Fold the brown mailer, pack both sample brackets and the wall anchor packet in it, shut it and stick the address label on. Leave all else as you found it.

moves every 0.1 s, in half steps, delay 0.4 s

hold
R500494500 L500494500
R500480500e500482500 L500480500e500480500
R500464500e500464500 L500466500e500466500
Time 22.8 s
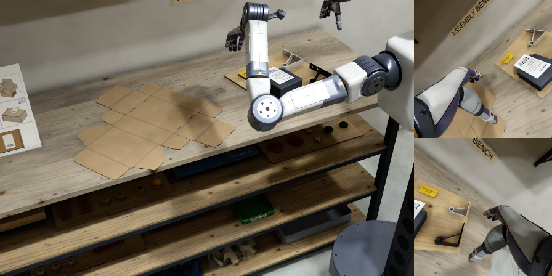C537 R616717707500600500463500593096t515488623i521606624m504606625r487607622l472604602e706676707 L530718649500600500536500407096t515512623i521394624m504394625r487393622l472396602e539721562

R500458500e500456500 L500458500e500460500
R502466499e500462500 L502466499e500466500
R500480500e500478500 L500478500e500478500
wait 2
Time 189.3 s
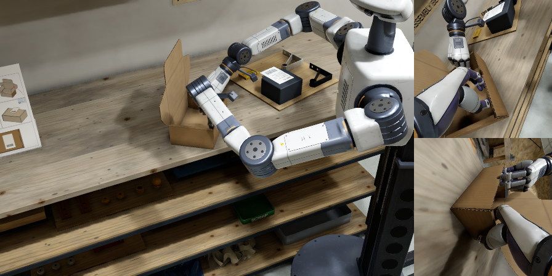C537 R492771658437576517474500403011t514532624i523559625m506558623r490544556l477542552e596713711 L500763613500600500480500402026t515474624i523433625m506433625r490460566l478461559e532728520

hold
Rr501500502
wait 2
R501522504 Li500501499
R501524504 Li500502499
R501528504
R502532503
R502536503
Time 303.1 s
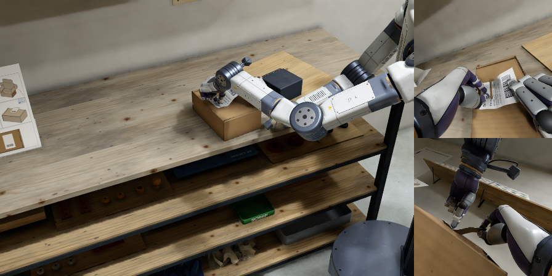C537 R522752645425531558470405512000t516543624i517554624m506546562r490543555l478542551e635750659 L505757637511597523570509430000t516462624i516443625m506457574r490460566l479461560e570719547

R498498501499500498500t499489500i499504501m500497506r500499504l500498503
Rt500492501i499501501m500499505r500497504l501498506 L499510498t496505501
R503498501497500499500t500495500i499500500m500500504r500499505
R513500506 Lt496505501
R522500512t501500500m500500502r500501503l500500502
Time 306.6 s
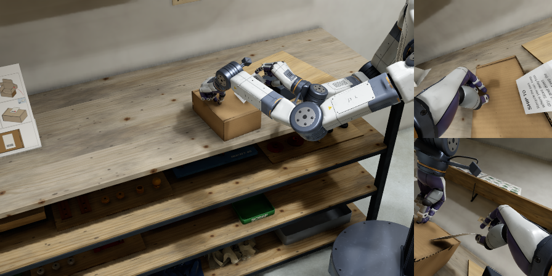C537 R544742652428539557467408521008t515530624i515563625m507544574r490540566l478539559e653757669 L505757637511597523570508430000t515463624i516443625m506457574r490460566l479461560e570719547

R440496482500494500500 L502476484503508493500t500501500
R438500483500494500500t500500501 L503478483501508494500e492486488
R437502484500492500500 L501480483503506493500e493486486
R441506484500492500500 L501482480504506492500
R459514489t500501500 L502488474504504492500
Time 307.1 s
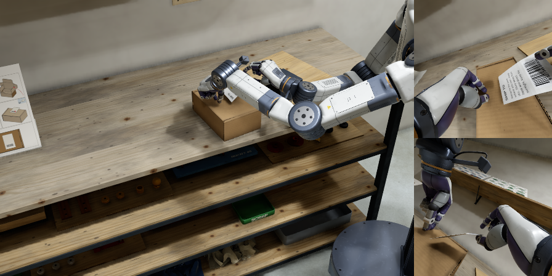C537 R532739649426540554466409521008t515530624i515563625m507544574r490540566l478539559e645755666 L505754635517596523566507425000t515463624i516443625m506457574r490460566l479461560e569718547

R481520493e484490498 L503490472506502491500
R501524502 L503494469506502491500
R512522507 L504494471506502491500
R513522508502500496500 L504494473508500490500
R512522507504500492500 L501496476509500489500
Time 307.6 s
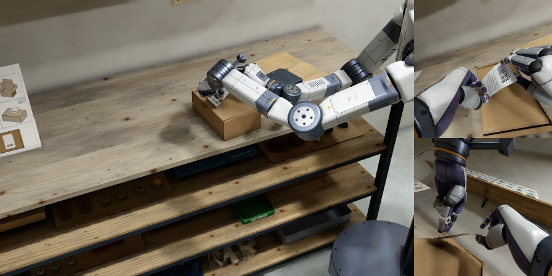C537 R518741645424540551465409519008t515530625i515563625m507544574r490540566l478539559e635750662 L506749629523594525563505422000t515463624i516443625m506457574r490460566l479461560e568715543

R508522504506500487500 L499500488509502492500
R506522501509500482500 L497502502506500494500
R500518500513500477500 L498504511504500495500
R497518499518500469500 L498504511504500495500
R493516497520500465500 L497504509502500496500
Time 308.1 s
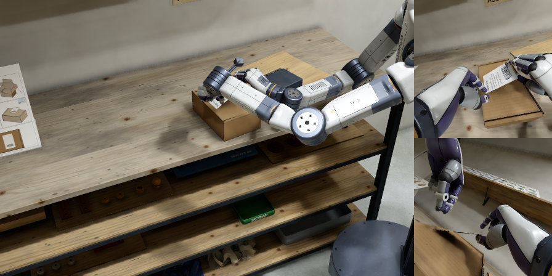C537 R520747647425542551461409517007t515531625i515563625m507544574r490540566l478539559e636750663 L507748623532589532563505422000t515463624i516443625m506457574r490460566l479461560e569717538

R491514494518500466500 L496502508502500496500
R495510496510500479500
R499504498t501500499 L499500503
hold
hold
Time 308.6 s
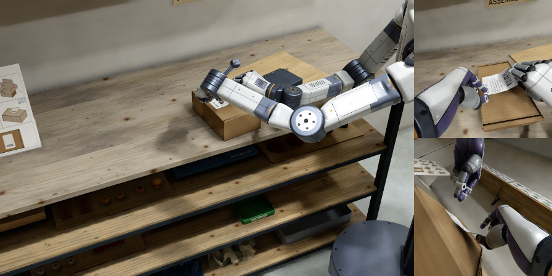C537 R520752647437552558440420505007t515531625i515563625m507544574r490540566l478539559e637751663 L506748625535587534563505422000t515463624i516443625m506457574r490460566l479461560e569717541

Rt501499500
hold
hold
R502498499 L499500498
R503498498
